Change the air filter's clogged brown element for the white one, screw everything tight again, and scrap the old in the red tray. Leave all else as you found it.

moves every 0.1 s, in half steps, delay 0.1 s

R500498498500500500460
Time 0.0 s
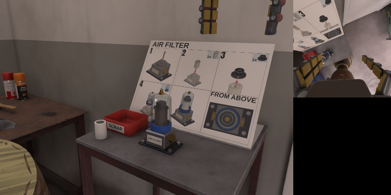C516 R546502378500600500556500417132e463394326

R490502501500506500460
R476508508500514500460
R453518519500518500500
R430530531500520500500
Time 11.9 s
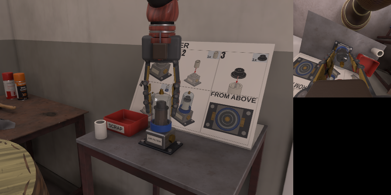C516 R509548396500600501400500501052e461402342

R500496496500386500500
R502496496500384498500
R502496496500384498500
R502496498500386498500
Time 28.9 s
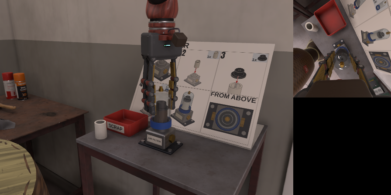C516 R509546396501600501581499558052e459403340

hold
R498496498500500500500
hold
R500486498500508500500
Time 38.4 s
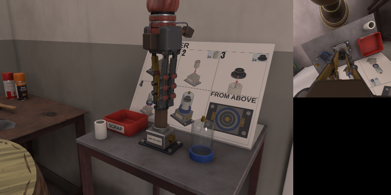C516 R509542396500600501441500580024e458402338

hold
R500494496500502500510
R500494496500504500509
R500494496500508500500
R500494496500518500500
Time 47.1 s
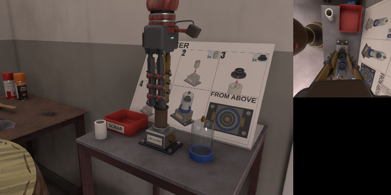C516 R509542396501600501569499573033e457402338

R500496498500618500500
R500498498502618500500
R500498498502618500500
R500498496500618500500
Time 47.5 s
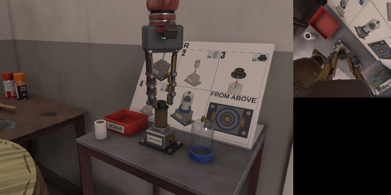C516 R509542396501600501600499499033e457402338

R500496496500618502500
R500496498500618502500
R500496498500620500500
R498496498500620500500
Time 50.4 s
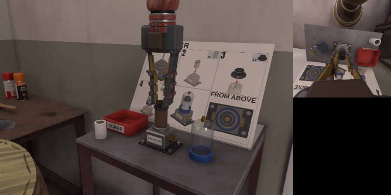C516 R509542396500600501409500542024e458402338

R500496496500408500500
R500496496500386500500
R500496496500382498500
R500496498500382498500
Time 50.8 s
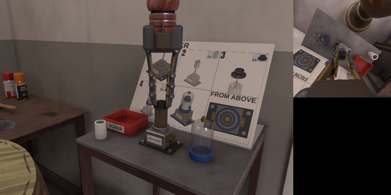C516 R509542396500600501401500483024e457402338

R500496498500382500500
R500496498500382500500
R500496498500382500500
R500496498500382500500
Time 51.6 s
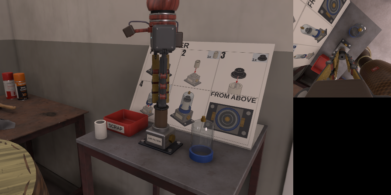C516 R509542396500600501525500403024e458402338

R500496498500382500500
R500496498500380500500
R500496498500380500500
R498496498500382500500
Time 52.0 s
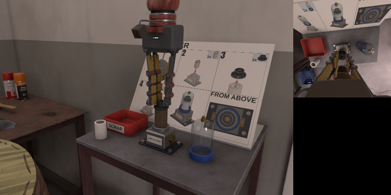C516 R509542396500600500588500453024e458402338

R498496498500382500500
R498496498500382500500
R498496498502382500500
R498496498502382500500
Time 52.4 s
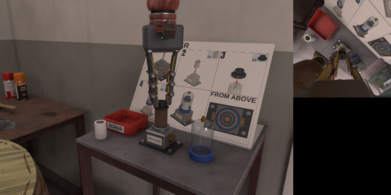C516 R509542396500600500594500533024e457402338

R498496496500382500500
R498496496500382498500
R498496496500382500500
R498496496500382500500
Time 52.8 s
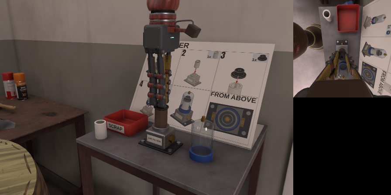C516 R509542396501600501540499592024e457402338

R500496496500382500500
R500496496500382500500
R500496496500388500490
R500496496500426500500
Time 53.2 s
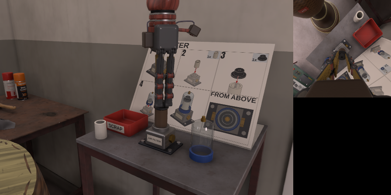C516 R509542396500600501460500592024e457402338

hold
hold
hold
hold
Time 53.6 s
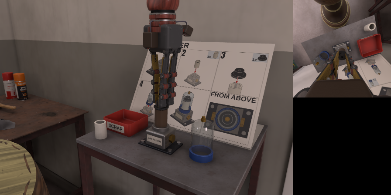C516 R509542396500600501441500580024e457402338

hold
R500496496500500500510
R500496496500502500509
R500496496500508500500
R500496496500520500500
R500496496500556500500
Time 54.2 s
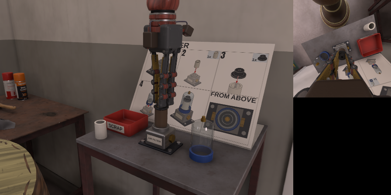C516 R509542396500600501446500584026e457402337

R500496498500592500500
R498496498500612500500
R498498498500618500500
R498498498500618500500
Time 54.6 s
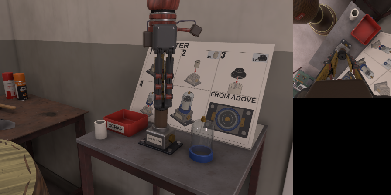C516 R509541396500600501513499599033e457402337

R500498498500618500500
R500496498500618500500
R500496496500620500500
R500496496502618500500
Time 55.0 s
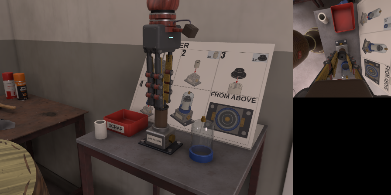C516 R509542396500600500582500557033e457402338

R500496496500618500500
R500496498500618500500
R500498498500618500500
R500498498500618500500
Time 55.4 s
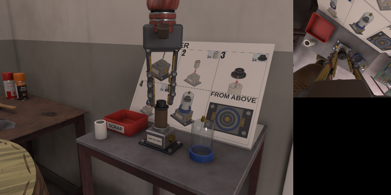C516 R509542396501600501595500468033e457402338

R498496496500618500500
R500496498500618500500
R500496496502618500500
R500498496502618500500
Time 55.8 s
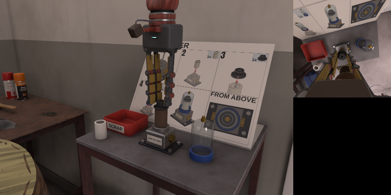C516 R509542396501600501541500409033e457402338

R498496496502618500500
R498496498500618502500
R500496498500620502500
R500498498500620500500
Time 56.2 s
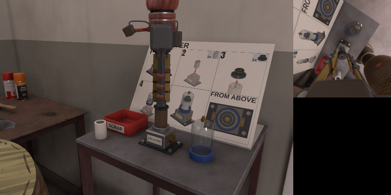C516 R509541396500600501470501405033e457402338

R500498496500618500500
R498496496500618500500
R500496496502618500500
R500496498502618500500
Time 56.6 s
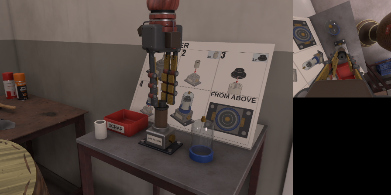C516 R509542396500600501409501458033e457402337

R500498498500618500500
R500496498500618500500
R500496498500610500500
R498496496500572500500
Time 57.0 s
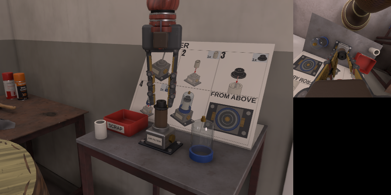C516 R509541396500600501407500536033e457402337

R498498496500530500500
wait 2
R500496498
R500496498500500500483
hold
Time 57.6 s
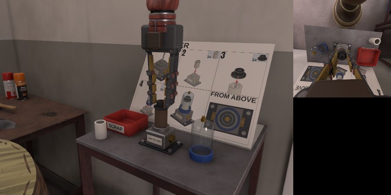C516 R509542396500600500413500549033e457402338

R500498496502498500500
R500496496502496500500
R500496496500494500500
R500496498500490500500
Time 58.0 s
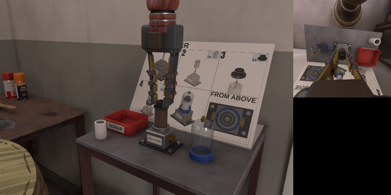C516 R509542396500600501411500547025e457402337

R500496498500466500500
R500496498500428500500
R500496498500398500500
R500496498500388500500
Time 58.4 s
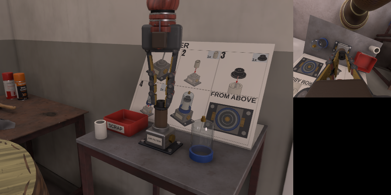C516 R509542396500600501400500495024e457402338

R500496498502388500500
R500496498502388500500
R500496498500386500500
R500496498500386498500
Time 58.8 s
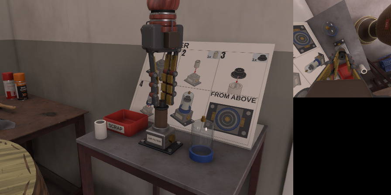C516 R509542396500600501426500433024e458402338

R500496498500386498500
R500498498500388500500
R500498498500386500500
R500498498502386500500
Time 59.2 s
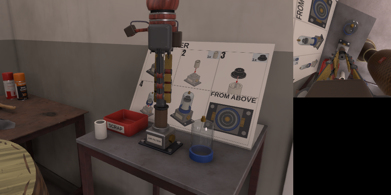C516 R509542396501600500496500400024e457402338

R498498498500386500500
R498498498500388500500
R498496498500388500500
R498496498500388500500
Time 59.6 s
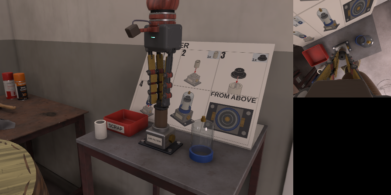C516 R509541396501600501568500427024e457402338

R498496498500386500500
R500494496500386500500
R500492496500386500500
R500492496500388500500
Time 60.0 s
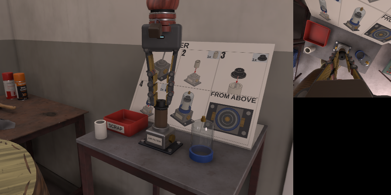C516 R509541396500600501600500498024e457401337

R500494496500410500500
R500496498500452500500
hold
hold
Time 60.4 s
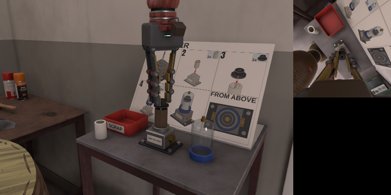C516 R509541396500600500593500538024e457401337

hold
R498480496502514500500
R496464494502528500500
R485464489500536500500
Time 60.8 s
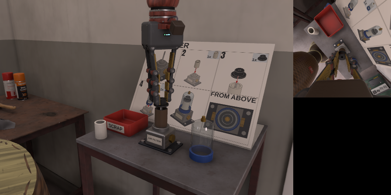C516 R509538396500600501596499529024e455400335

R469482482498536500500
R450516475500536500500
R438546470500536500500
R434570466500536502500
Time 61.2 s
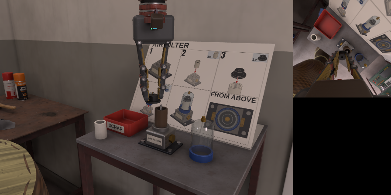C516 R500540392501600501600499504024e451399333

R440578472500536502500
R452586475500536502500
R465586480502536500500
R479574487502536500500
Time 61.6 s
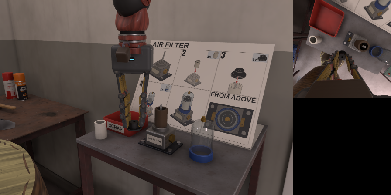C516 R490558388500600500598500478024e453404338

R491556493502536500500
R498538496502536500500
R500526496500536500500
R500516498500534500500
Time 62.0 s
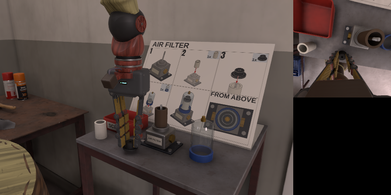C516 R489568387500600501589500454024e457408343

R500510498500532500500
R498504498502522500500
hold
hold
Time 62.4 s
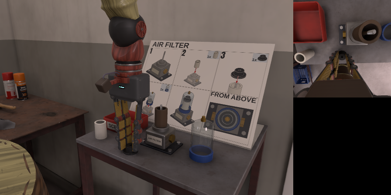C516 R489569387500600501581500441024e458409344

R498500496500500500524
hold
hold
hold
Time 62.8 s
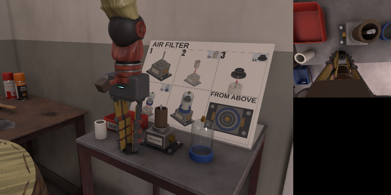C516 R489569387501600501580500441028e458409345

hold
hold
R500496498
hold
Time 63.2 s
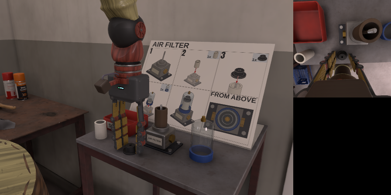C516 R489569387500600501581500441048e458409344

R500494498
R500480496
R502460498
R508432501
R518410507
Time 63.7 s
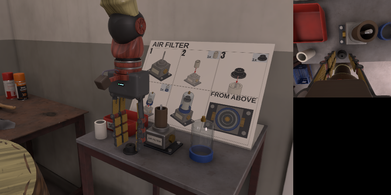C516 R489564387501600501581500441048e455405340

R535404514
R549408521
R564420528
R570432531
